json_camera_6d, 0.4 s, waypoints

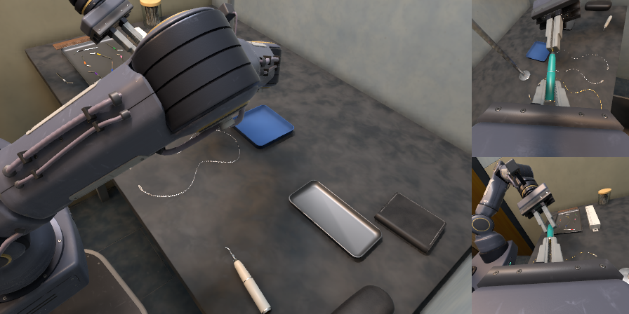R -136 -217 717, -81 -23 53, 58 -36 73, 4. L -215 -243 763, 70 65 30, -50 75 -43, 17. Camera 561, 5 -71 -71
{"right": {"position": [-0.136, -0.217, 0.717], "rotation": [-0.023, -0.902, -0.431, 0.583, -0.362, 0.727], "gripper": 0.004}, "left": {"position": [-0.215, -0.243, 0.763], "rotation": [0.506, -0.152, -0.849, -0.503, 0.747, -0.433], "gripper": 0.017}}

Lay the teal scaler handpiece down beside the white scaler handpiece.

{"right": {"position": [-0.135, -0.218, 0.716], "rotation": [-0.490, -0.207, -0.847, 0.312, -0.949, 0.051], "gripper": 0.000}, "left": {"position": [-0.215, -0.243, 0.764], "rotation": [0.510, -0.147, -0.847, -0.504, 0.747, -0.433], "gripper": 0.000}}
